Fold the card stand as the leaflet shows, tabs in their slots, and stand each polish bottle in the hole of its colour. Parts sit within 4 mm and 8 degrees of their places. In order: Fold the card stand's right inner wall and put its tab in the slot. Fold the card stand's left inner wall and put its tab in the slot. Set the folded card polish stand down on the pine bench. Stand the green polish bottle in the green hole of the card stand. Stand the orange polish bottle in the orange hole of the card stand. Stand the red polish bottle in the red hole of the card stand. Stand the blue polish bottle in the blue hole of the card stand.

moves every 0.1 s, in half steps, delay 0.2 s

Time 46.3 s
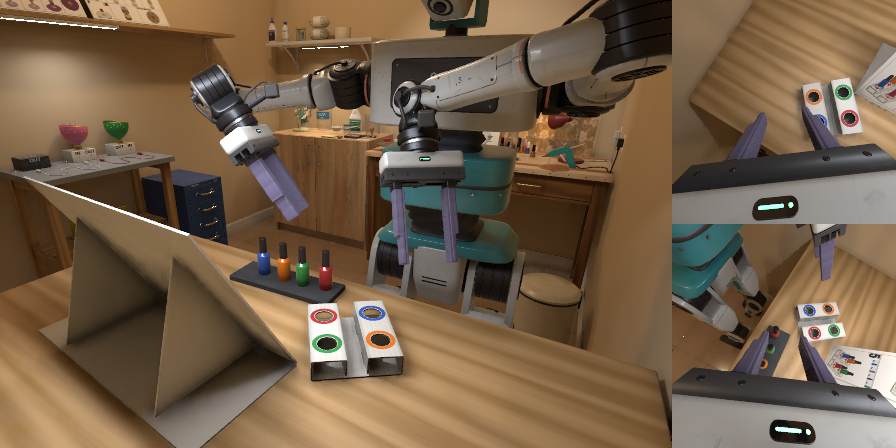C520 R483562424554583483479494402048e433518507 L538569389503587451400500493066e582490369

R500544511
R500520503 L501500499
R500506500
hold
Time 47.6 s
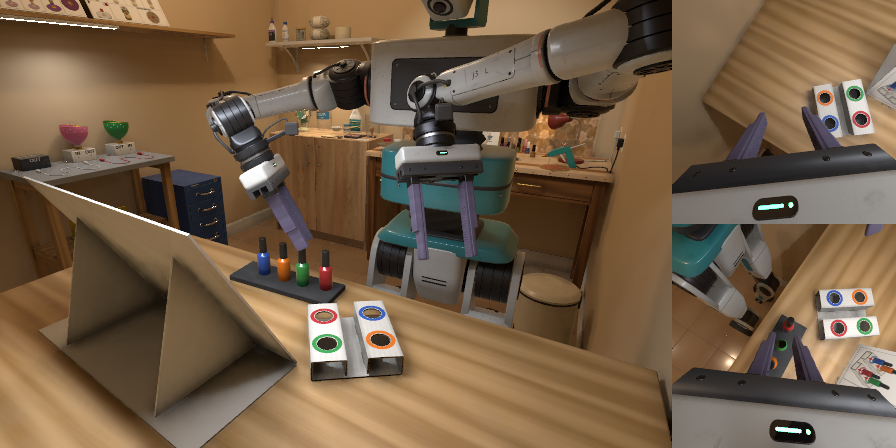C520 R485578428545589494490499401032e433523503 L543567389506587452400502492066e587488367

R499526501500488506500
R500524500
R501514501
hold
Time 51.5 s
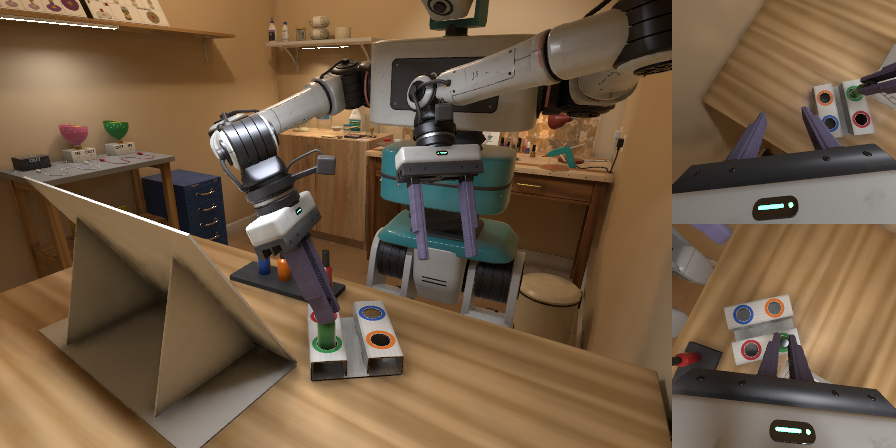C520 R497583373539592489472500404015e449530452 L543567389506587452400502492066e587488367

R500512500
R500506500
hold
hold
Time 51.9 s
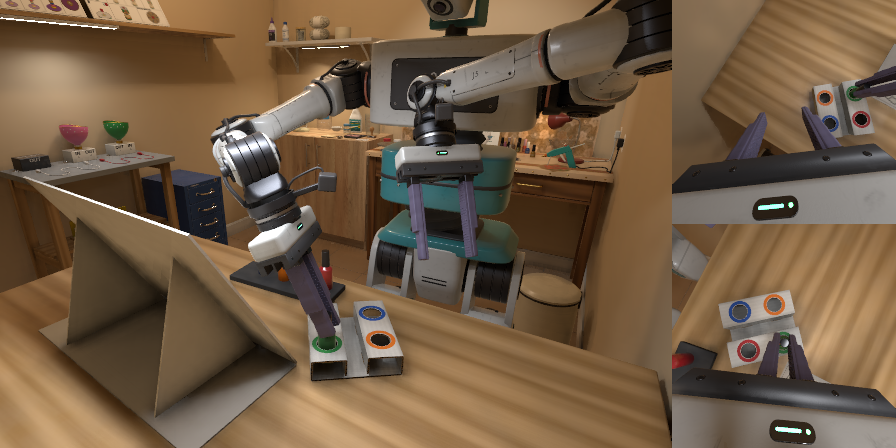C520 R497588373538592488472499404015e450532452 L543567389506587452400502492066e587488367

hold
hold
hold
R500486500
R499470501
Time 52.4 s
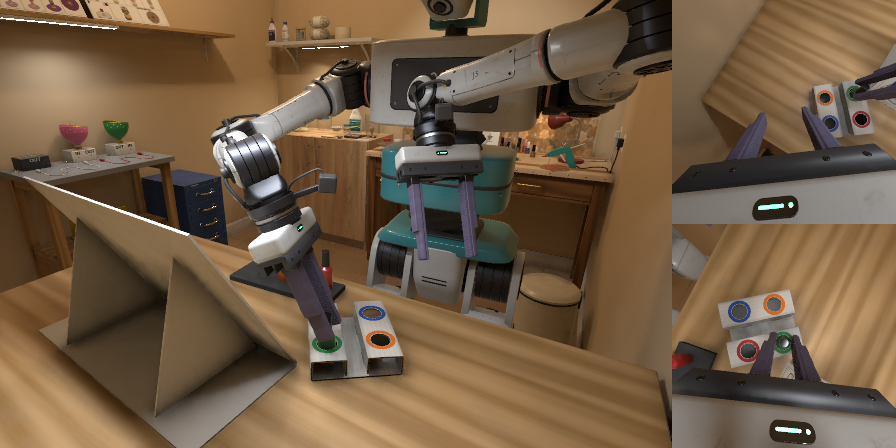C520 R497589373538592488472499404028e450533452 L543567389506587452400502492066e587488367

R497444508500496500500
R494430520500490500504
R479446552501480501500
R466474588501470501500
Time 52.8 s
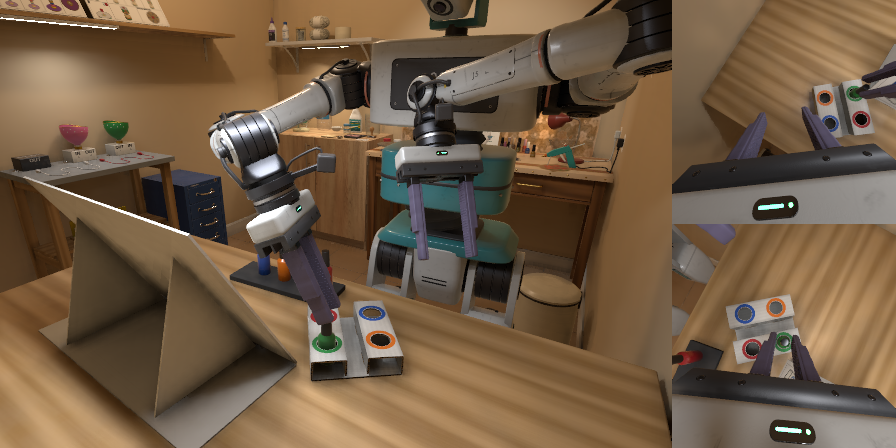C520 R497580374538592489474499403028e449530452 L543567389506587452400502492066e587488367

R461492605500466500500
R461502610501466499500
R461506610503466500500e465492581
R459506609503466500500
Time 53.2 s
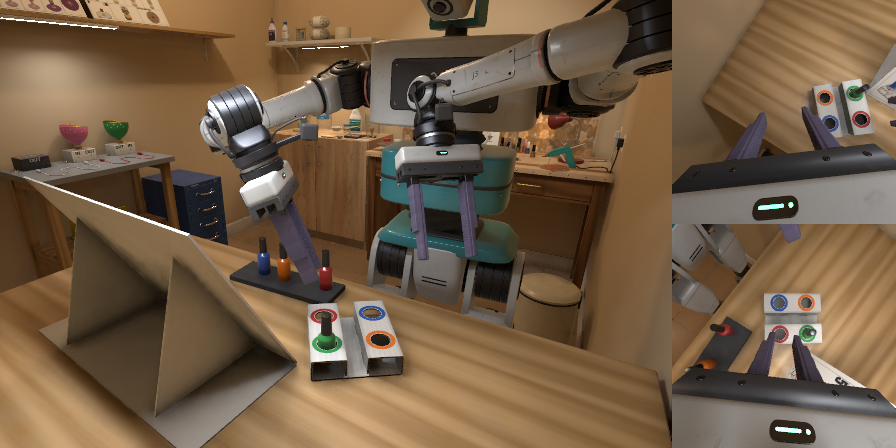C520 R489574392539592497495498400032e442527463 L543567389506587452400502492066e587488367

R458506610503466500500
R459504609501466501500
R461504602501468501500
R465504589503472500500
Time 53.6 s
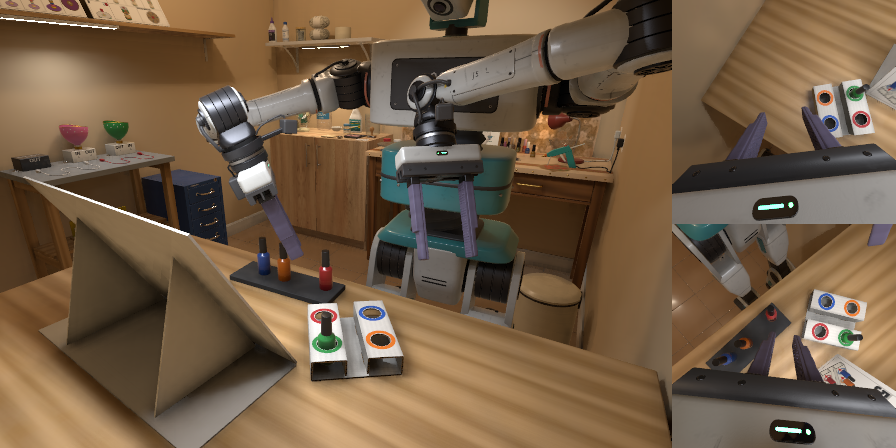C520 R480575416538592507520499402032e435525481 L543567389506587452400502492066e587488367

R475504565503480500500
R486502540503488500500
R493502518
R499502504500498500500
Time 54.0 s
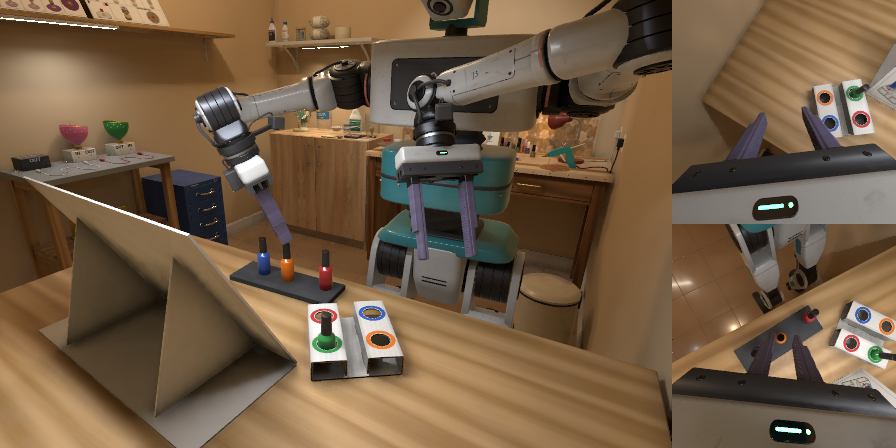C520 R474576433535593513537499407032e433522496 L543567389506587452400502492066e587488367

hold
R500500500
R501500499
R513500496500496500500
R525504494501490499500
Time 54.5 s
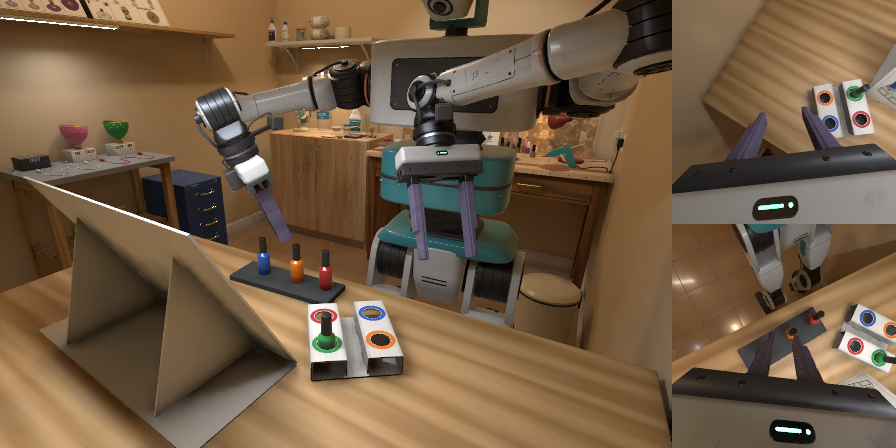C520 R474576434535593514538499408032e433522497 L543567389506587452400502492066e587488367

R533524493501484499500
R533544493501480499500
R521548496
R507538499500496500500
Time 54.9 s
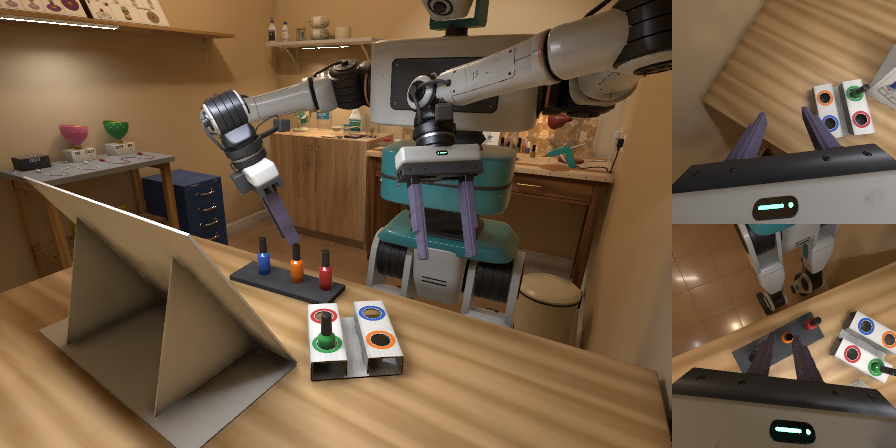C520 R478578433534592517545500411032e433524493 L543567389506587452400502492066e587488367

R500520500
hold
hold
R499500501500500500468
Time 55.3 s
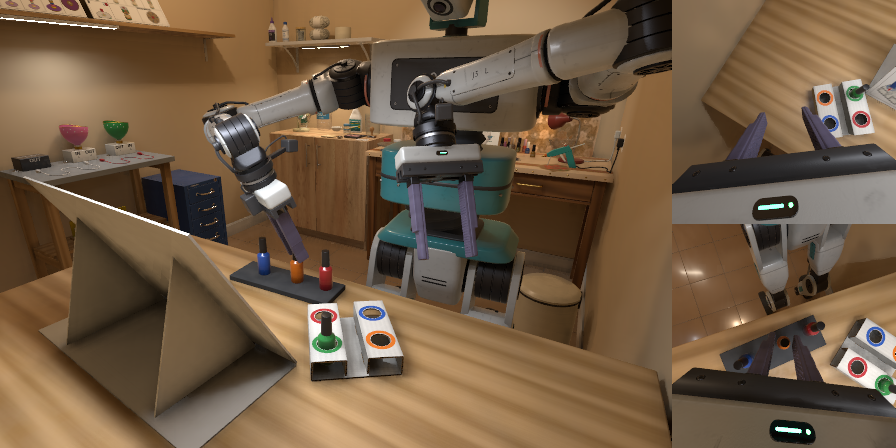C520 R481586433534592520550500414032e435528490 L543567389506587452400502492066e587488367

hold
R500502500
hold
hold
hold
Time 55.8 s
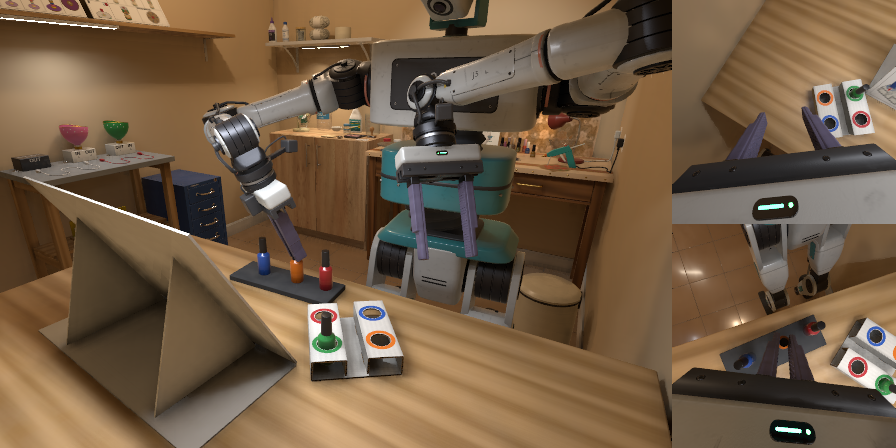C520 R481586433534592520550500413015e435528491 L543567389506587452400502492066e587488367

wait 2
R500488500
R500468500
R500438500500502500500e492472497
R503414497500504500500
